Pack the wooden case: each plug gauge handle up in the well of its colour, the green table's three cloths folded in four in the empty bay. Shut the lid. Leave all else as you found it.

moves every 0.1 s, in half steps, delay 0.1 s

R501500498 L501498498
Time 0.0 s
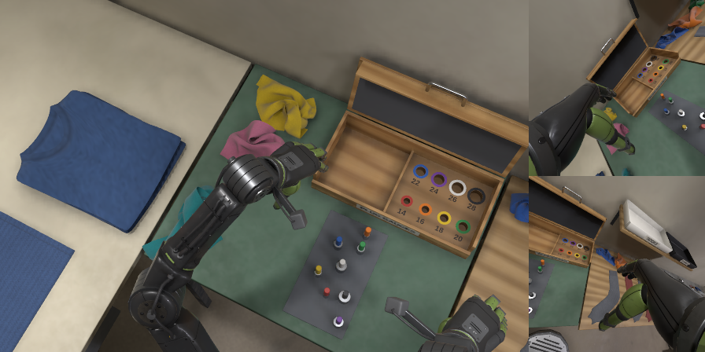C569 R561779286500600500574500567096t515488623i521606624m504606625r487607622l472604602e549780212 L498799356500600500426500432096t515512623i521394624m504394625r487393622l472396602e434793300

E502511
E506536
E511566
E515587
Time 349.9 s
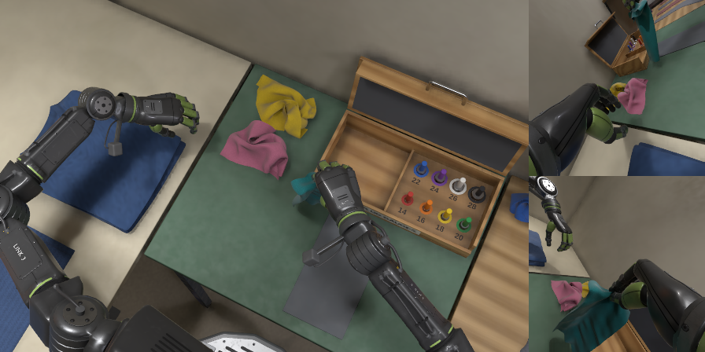C569 R508818366481582554473443578000t513538625i521551626m504554627r488547622l472549609e571808262 L432845405525597504404525486037t515479624i521427625m504427625r487427622l472425609e351801343

R524488507494522499500
R526490509494522499500
R526488509494520499500
R524488510494520499500
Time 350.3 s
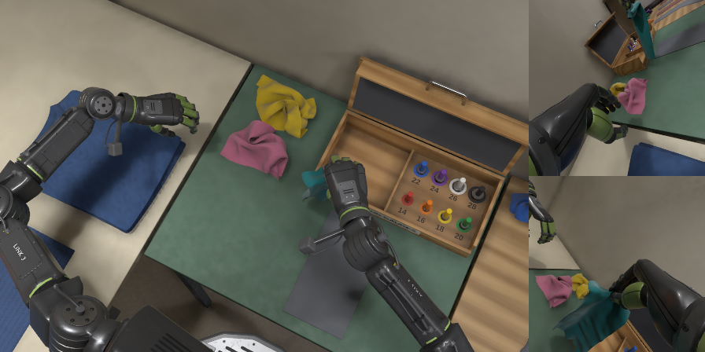C569 R514816368490585552486447584000t513538625i521550626m504554627r488547622l472549609e569808265 L432845405525597504404525486037t515479624i521427625m504427625r487427622l472425609e351801343

R525490512494522499500
R525492512496522501500
R525490512496520501500
R523490513494520499500
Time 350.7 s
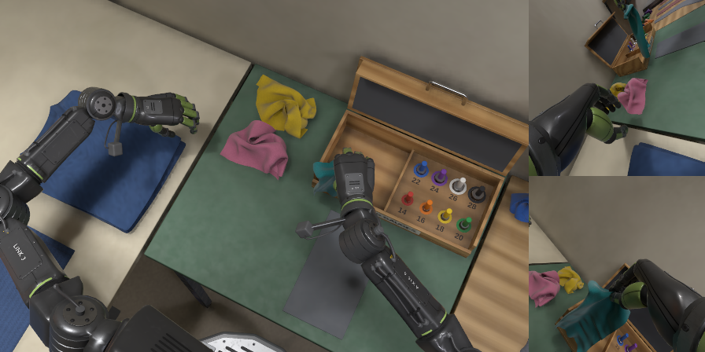C569 R520815371498587549499451587000t513538625i521550626m504554627r488547622l472549609e568807269 L432845405525597504404525486037t515479624i521427625m504427625r487427622l472425609e351801343

R521492517494522499500
R520496518494522499500
R521496520496520501500
R521494520496520501500
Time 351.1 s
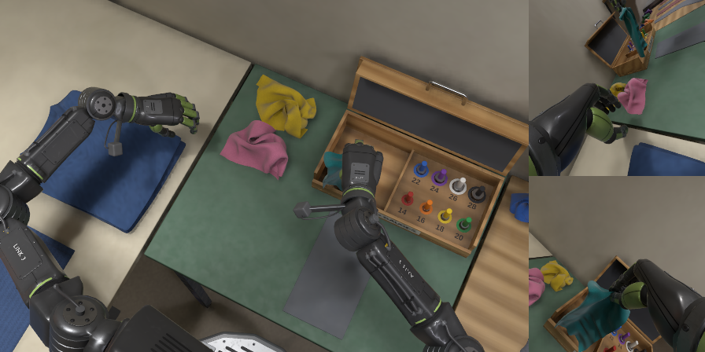C569 R525814375505589545513455588000t513538625i521550626m504554627r488547622l472549609e565806274 L432845405525597504404525486037t515479624i521427625m504427625r487427622l472425609e351801343

R519496521496522501500
R519498524496522501500e481486532
R520498525496520501500
R521496527496520501500
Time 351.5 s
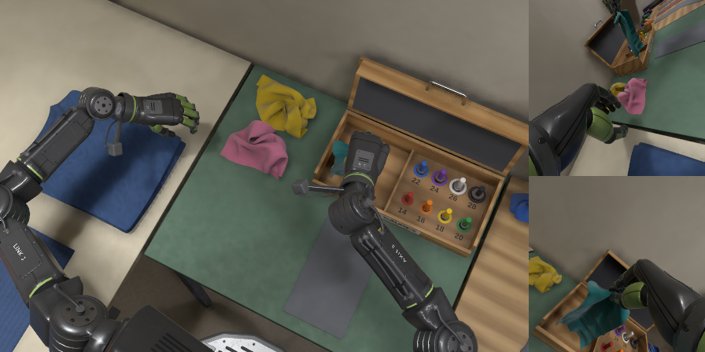C569 R529814380511591540527458587000t513538625i521550626m504554627r488547622l472549609e561804281 L432845405525597504404525486037t515479624i521427625m504427625r487427622l472425609e351801343

R523500530496520501500
R525502534497520499500
R524508535498518501500
R524510535498518501500
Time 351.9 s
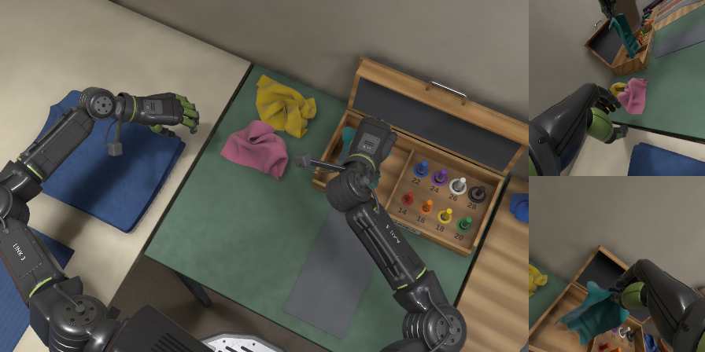C569 R534814388517592535540461583000t513538625i521550626m504554627r488547622l472549609e556802287 L432845405525597504404525486037t515479624i521427625m504427625r487427622l472425609e351801343

R524514535498516501500
R521516534500512500500
R518518529500508500500
R514514524500506500500
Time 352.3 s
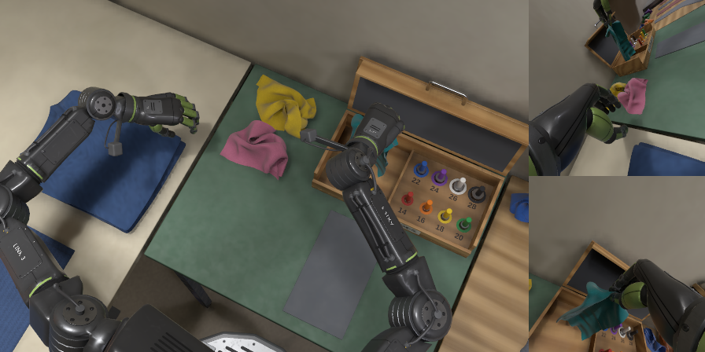C569 R539818396519593531550463579000t513539625i521550626m504554627r488547622l472549609e550802293 L432845405525597504404525486037t515479624i521427625m504427625r487427622l472425609e351801343

R511510517502504499500
R510506510502502499500
R505504504
hold
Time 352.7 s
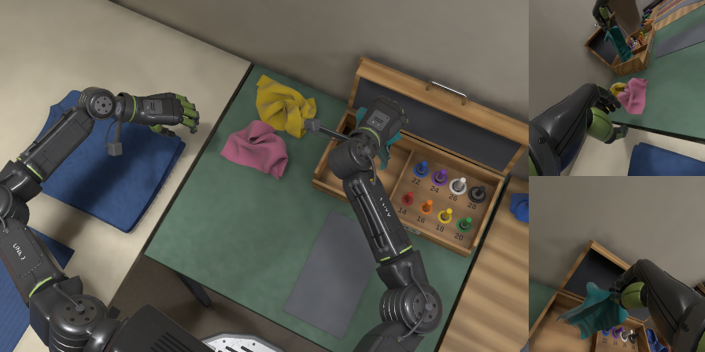C569 R542821401521593531552463577000t513539625i521550626m504554627r488547622l472549609e547802296 L432845405525597504404525486037t515479624i521427625m504427625r487427622l472425609e351801343

hold
hold
hold
hold
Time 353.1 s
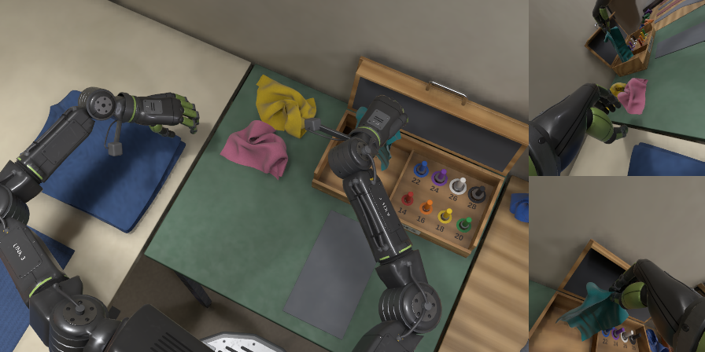C569 R542821401521593531552463577000t513539625i521550626m504554627r488547622l472549609e547802296 L432845405525597504404525486037t515479624i521427625m504427625r487427622l472425609e351801343

hold
hold
hold
hold
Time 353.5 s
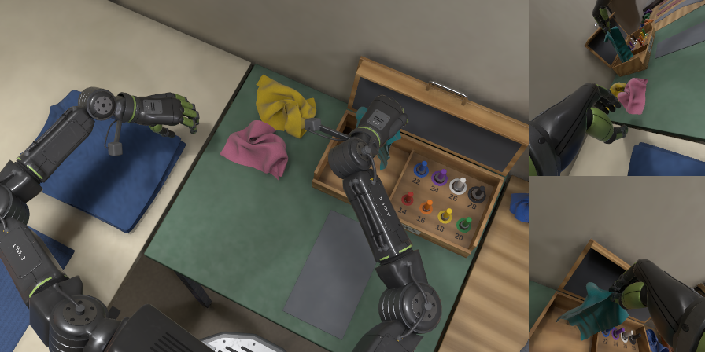C569 R542821401521593531552463577000t513539625i521550626m504554627r488547622l472549609e547802296 L432845405525597504404525486037t515479624i521427625m504427625r487427622l472425609e351801343

hold
hold
hold
hold
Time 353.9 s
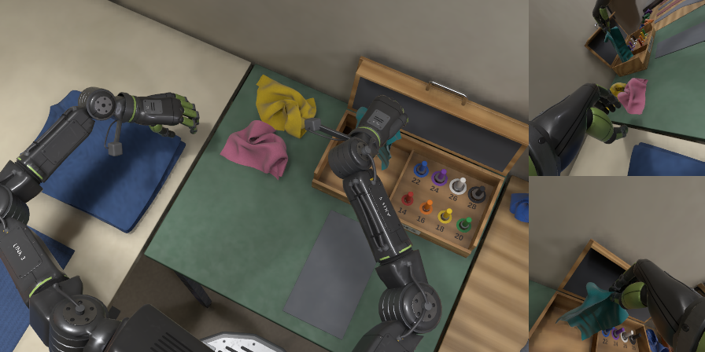C569 R542821401521593531552463577000t513539625i521550626m504554627r488547622l472549609e547802296 L432845405525597504404525486037t515479624i521427625m504427625r487427622l472425609e351801343

R502498499502502499500
R503500501503504498500
R506502501503504498500
R507502503505506497500
R509502506508508494500
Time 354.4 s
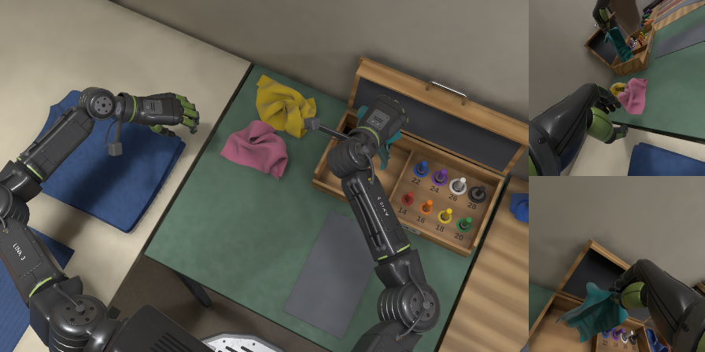C569 R542822402523592532553461575000t513539625i521550626m504554627r488547622l472549609e546802296 L432845405525597504404525486037t515479624i521427625m504427625r487427622l472425609e351801343

R509504506508508494500
R508510504507506495500
R503518501507506495500e492508503
R500520493502502499500e499506498
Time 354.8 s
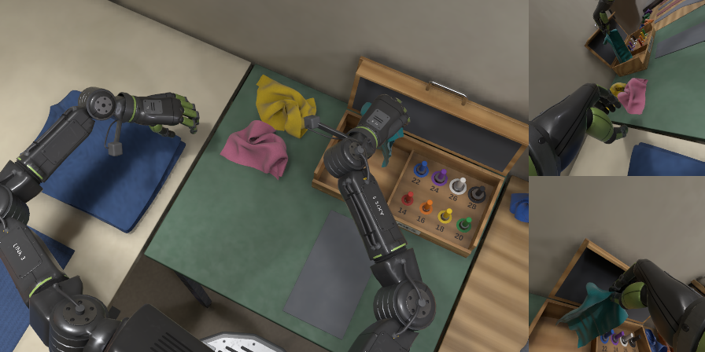C569 R544823404528589535555455570000t513539625i521550626m504554627r488547622l472549609e545804297 L432845405525597504404525486037t515479624i521427625m504427625r487427622l472425609e351801343

R496516483498498501500
R495514479495496503500
R493514478493496505500
R493512478496494505500
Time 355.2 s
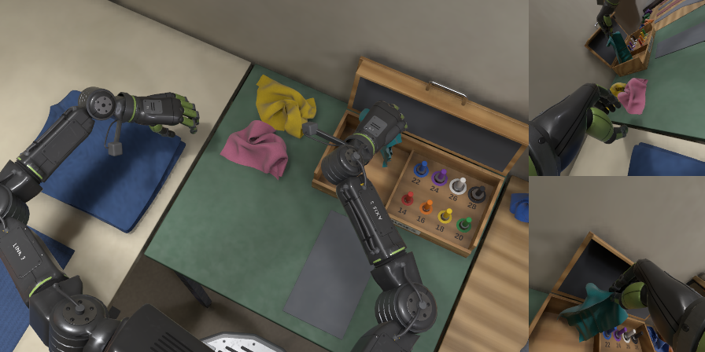C569 R543828401528590535555456571000t513539625i521550626m504554627r488547622l472549609e546806296 L432845405525597504404525486037t515479624i521427625m504427625r487427622l472425609e351801343

R491512477496494505500
R493514478495494503500
R494514480495496503500
R492516481493496505500
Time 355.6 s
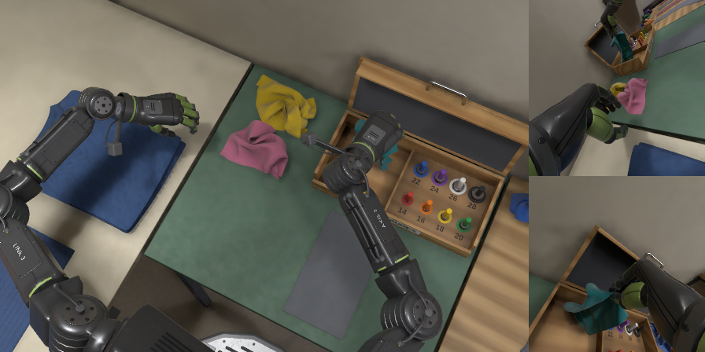C569 R541831397524592532554460574000t513539625i521550626m504554627r488547622l472549609e548808293 L432845405525597504404525486037t515479624i521427625m504427625r487427622l472425609e351801343

R492516481495494503500
R494516480495494503500
R494516480495494503500
R492516481495494503500
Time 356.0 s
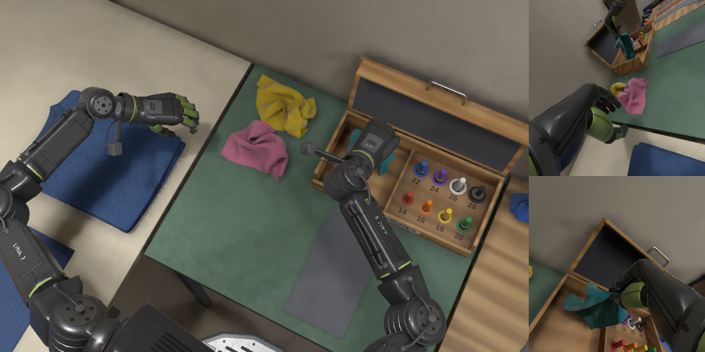C569 R540834394520593530552464577000t513539625i521550626m504554627r488547622l472549609e550810290 L432845405525597504404525486037t515479624i521427625m504427625r487427622l472425609e351801343

R493516483495494503500
R495516482495496503500
R494516480497496502500
R492518481497494502500e508506490
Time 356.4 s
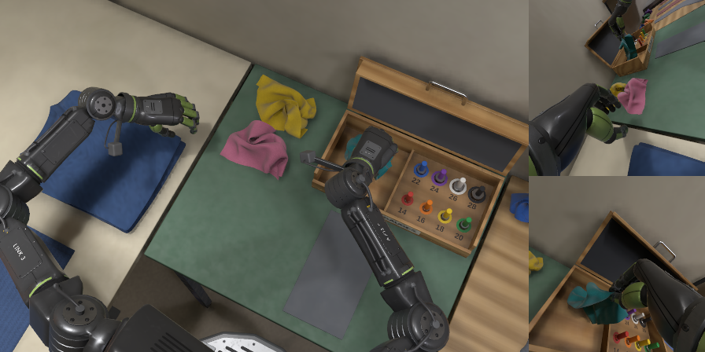C569 R538838391517595527549468581000t513539625i521550626m504554627r488547622l472549609e552812288 L432845405525597504404525486037t515479624i521427625m504427625r487427622l472425609e351801343

R493518483495494503500e507502493
R495516482495496503500e505502494
R492516481497496502500
R492518481497496502500
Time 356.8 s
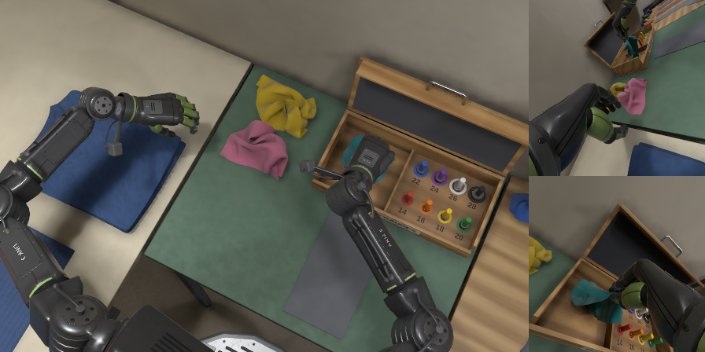C569 R536843387514596524547472584000t513539625i521550626m504554627r488547622l472549609e554813285 L432845405525597504404525486037t515479624i521427625m504427625r487427622l472425609e351801343

R493518483497496502500
R494516485497496502500
R495512486497496502500
R497508488
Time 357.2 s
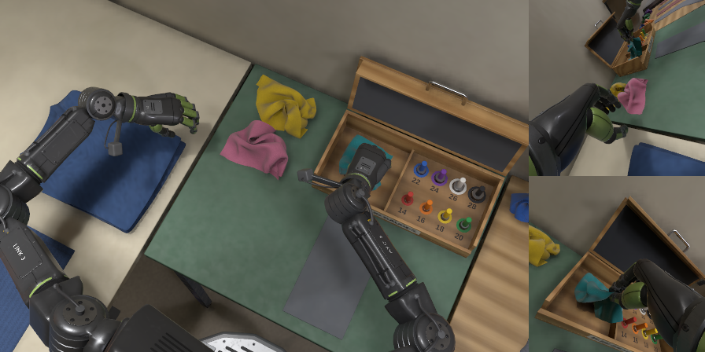C569 R534848383512597522545475586000t513539625i521550626m504554627r488547622l472549609e555815283 L432845405525597504404525486037t515479624i521427625m504427625r487427622l472425609e351801343

R497506492
hold
hold
hold
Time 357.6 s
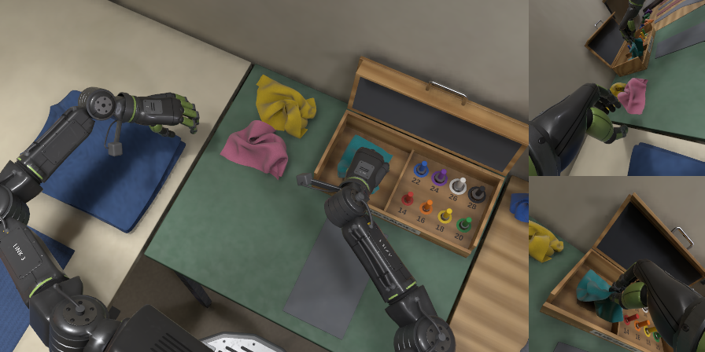C569 R533849382511597522544476587000t513539625i521550626m504554627r488547622l472549609e555816282 L432845405525597504404525486037t515479624i521427625m504427625r487427622l472425609e351801343

hold
R501500494
R500504493498500501500
R500508493
R500510493496498501500
R499514491
